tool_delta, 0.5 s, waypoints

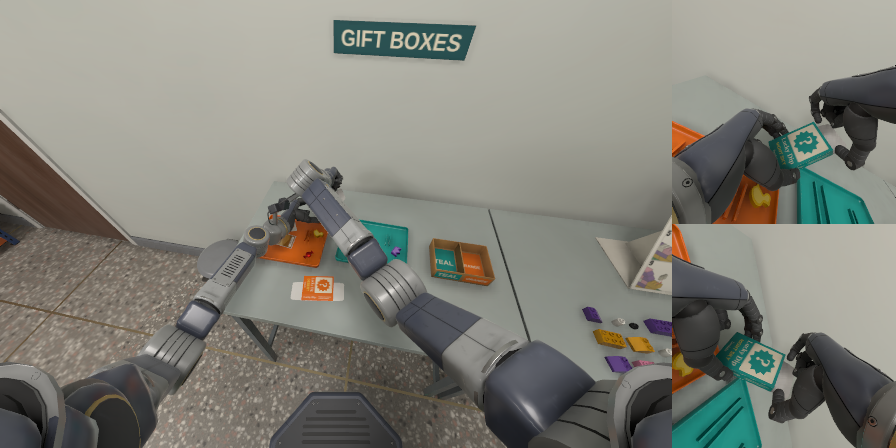R 4 521 571, 55 82 15, -26 0 96, 31, tips 16 15 108, 16 79 109, 6 43 71, -10 41 62, -21 39 57. L -51 569 555, 91 32 26, 26 2 -96, 51, tips 15 -13 124, 23 -79 125, 6 -79 125, -10 -43 56, -22 -41 51. Base. Head 0 49. Camera 648, 0 75 66, 100 0 0

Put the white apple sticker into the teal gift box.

R497500499500500500501t500500500i500501500m500500503r500499504l500500502 L500500500500500500485t502468493i499514498m499518495r500500501l500500500 B500500500 E501500
